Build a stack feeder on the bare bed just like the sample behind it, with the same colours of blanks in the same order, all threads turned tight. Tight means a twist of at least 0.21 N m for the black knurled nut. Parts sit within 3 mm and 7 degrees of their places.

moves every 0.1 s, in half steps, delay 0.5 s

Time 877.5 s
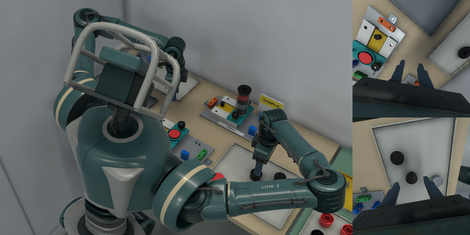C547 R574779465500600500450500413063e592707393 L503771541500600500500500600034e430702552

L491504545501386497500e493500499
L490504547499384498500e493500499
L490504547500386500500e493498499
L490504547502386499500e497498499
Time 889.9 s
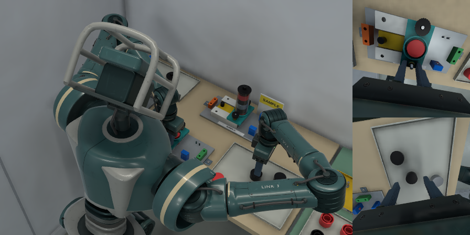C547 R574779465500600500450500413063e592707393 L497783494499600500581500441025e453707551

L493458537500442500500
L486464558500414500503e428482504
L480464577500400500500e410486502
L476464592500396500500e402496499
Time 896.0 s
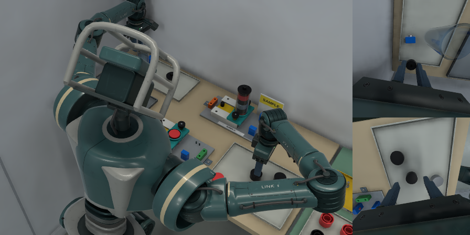C547 R574779465500600500450500413063e592707393 L466777620500600501435501424026e431715554

L536478369497516499500
L536488369497516499500
L536496369497516499500
L538502368497514499500e490492494
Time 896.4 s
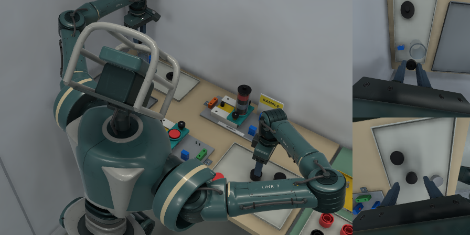C547 R574779465500600500450500413063e592707393 L470758604500600501429501430026e419704551

L538508368497514499500e501488497
L536512369497516499500e514486502
L535518367497516499500e527482505
L535522367497514499500
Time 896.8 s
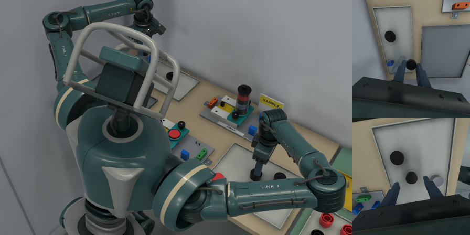C547 R574779465500600500450500413063e592707393 L476753577500600501421501439026e408703547

L536524369497514499500
L537528366496516500500
L536532369496516500500
L536536369497518499500e606466502
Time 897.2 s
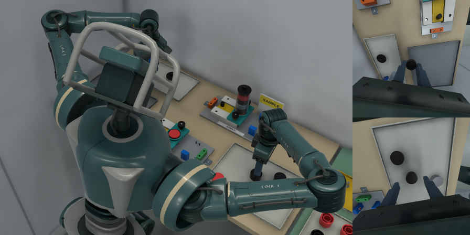C547 R574778465500600500450500413063e592707393 L484755546500600502414501449026e409700547

L532538382497516499500e611470495
L528540393497516499500e611480490
L523540415496514500500
L516538437496510500500
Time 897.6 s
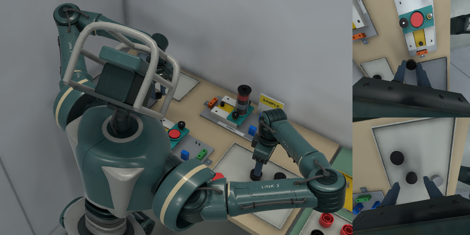C547 R574779465500600500450500413063e592707393 L490760523499600501410500457026e418696548

L509532464498506501500
L503524483
L502514495
L502508499
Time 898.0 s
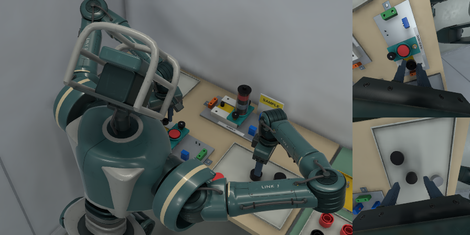C547 R574779465500600500450500413063e592707393 L495768500499600502405500467026e440690548

hold
L500502500
hold
hold
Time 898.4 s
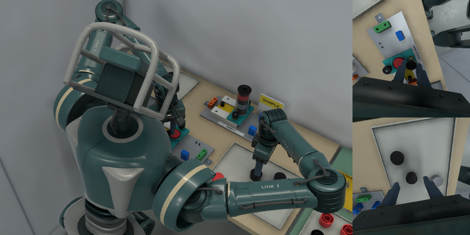C547 R574779465500600500450500413063e592707393 L497774494499600501404499471026e452692547

hold
L500502500
L497506499499500498500
L497510499
L500512500
L500512500
L499514498
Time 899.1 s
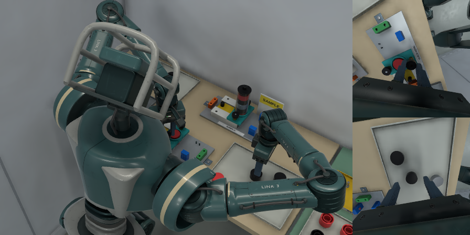C547 R574779465500600500450500413063e592707393 L497774494499600501404499471026e452692547

L499512498
L499512498
L499510498
L497506499
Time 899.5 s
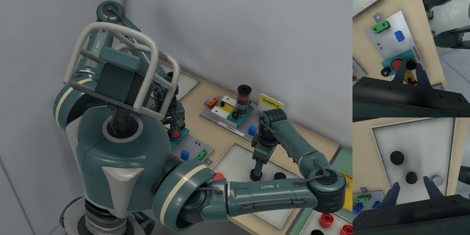C547 R574779465500600500450500413063e592707393 L497776494500600500404500471026e452693547

L499500498
hold
hold
hold
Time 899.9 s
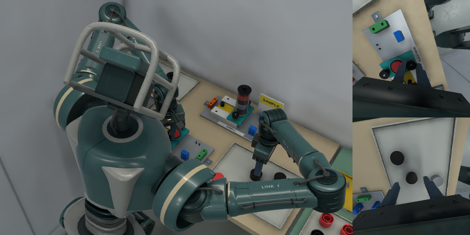C547 R574779465500600500450500413063e592707393 L497778494500600501404500471026e453694547

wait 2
L497500499498532501490
L497500499498566501500
L497500499500594500500
L497500499501610502500
L497500499501618502500e501506502
L497500499500620500500
